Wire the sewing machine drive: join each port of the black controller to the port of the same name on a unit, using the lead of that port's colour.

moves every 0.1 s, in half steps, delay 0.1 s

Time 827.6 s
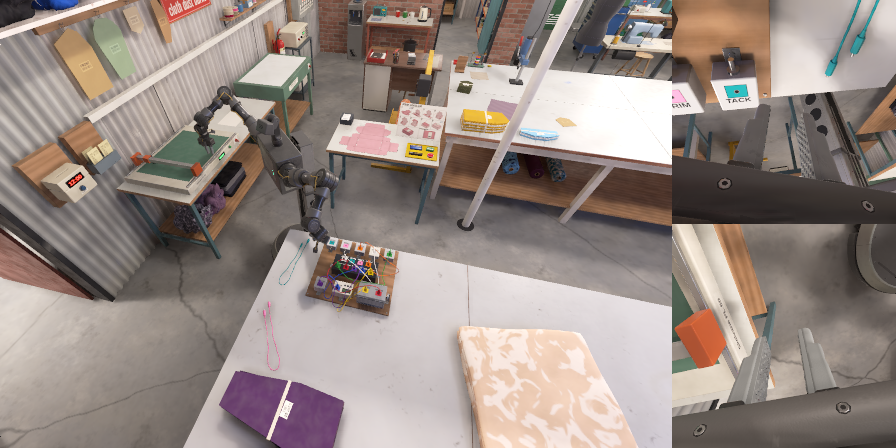C548 R257828723500600499596500473027e304733759 L471840524500585553411476538027e483742538

L411554575537504455500e432612406
L433554561526502464500e446610428
L456558541518500475500e456594448
L472562527512500484500e469588463
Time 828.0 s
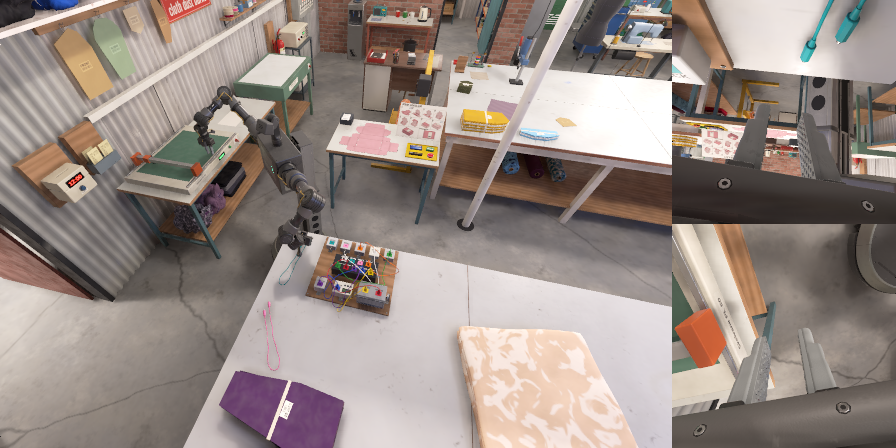C548 R257828723500600499596500473027e303733759 L453851538524566572407495536027e468760519

L482558518509500491500e473570474
L490554511e477544483
L496538503e478518490
hold
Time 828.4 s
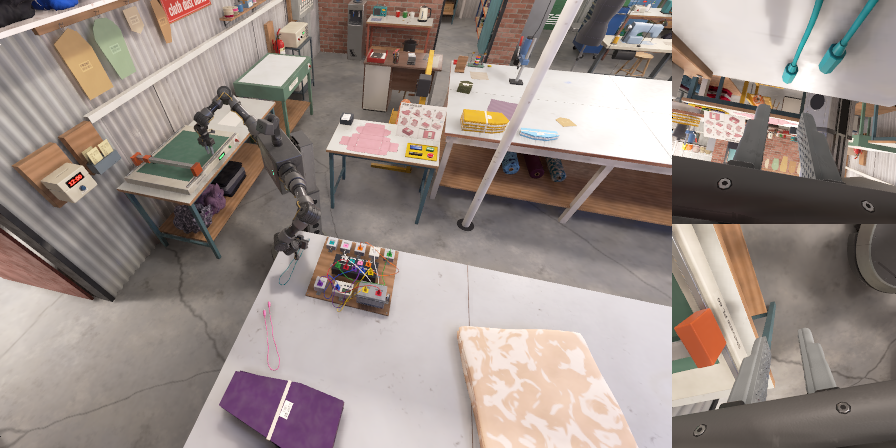C548 R257828723500600499596500473027e303733759 L449862542529558576407500536027e462774513

hold
L500500500
hold
L503504504
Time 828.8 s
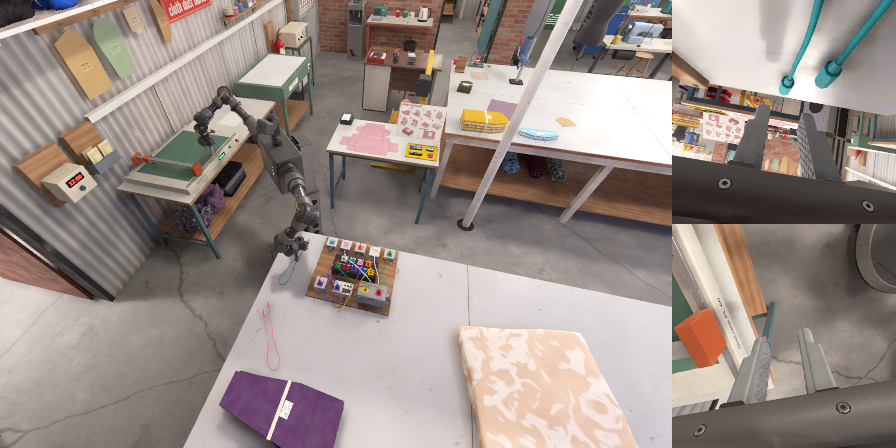C548 R257828723500600499596500473027e303733759 L449865542529559575407500536027e461775513

L508518517e500500500
L514532531499498497500e490496498
L515542529e489506495
L511540519500498500474e497522496
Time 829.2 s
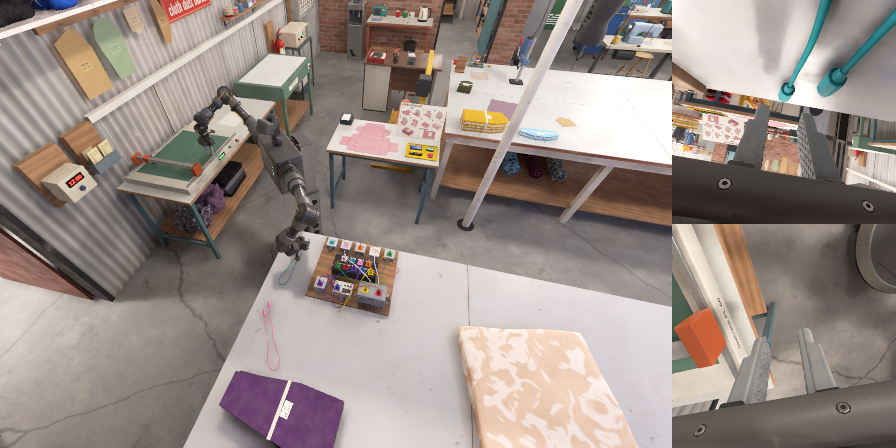C548 R257828723500600499596500473027e303733759 L451868545529559576407500536027e460775513

L505528509e501520498
L502512501e498508499
hold
hold
